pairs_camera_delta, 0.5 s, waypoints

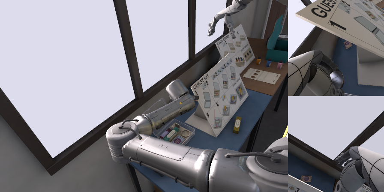R 392 -311 934, 15 80 58, -64 -37 67, 104, tips 9 -10 133, 25 112 135, 7 113 135, -11 113 131. L 193 70 1000, 9 79 61, -16 61 -77, 39, tips 14 -21 134, 26 -76 135, 7 -78 136, -11 -44 70. Base. Camera 780, -15 -80 -59

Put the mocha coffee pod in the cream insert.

R: position x=+0 y=+0 z=+0 rotation rx=+0.1 ry=+0.0 rz=+0.0 | L: position x=+22 y=+66 z=-66 rotation rx=-3.5 ry=-13.9 rz=-10.4 grip=-2 thumb thumb_x=+0 thumb_y=-2 thumb_z=+0 index index_x=+0 index_y=+1 index_z=+0 middle middle_x=+0 middle_y=+1 middle_z=-1 ring ring_x=+0 ring_y=+0 ring_z=+0 | base forward=+0 left=+0 turn_left=+0.0
